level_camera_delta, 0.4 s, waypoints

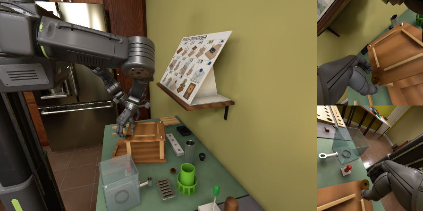R -154 380 633, 6 100 6, -71 8 -70, 38, tips 13 14 104, 20 65 105, 5 64 105, -8 34 55, -17 33 50. L -158 379 796, -8 100 -3, -94 -9 -32, 38, tips 12 -14 104, 20 -64 105, 5 -65 105, -8 -34 55, -18 -33 50. Base. Camera 549, -1 36 93, 100 2 0

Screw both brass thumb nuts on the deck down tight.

R500500501500499499499t500500500i500500500m500500500l500500500 L499501499501497501500t500500500i500501500m500500500r500500500l499499499 B500500500
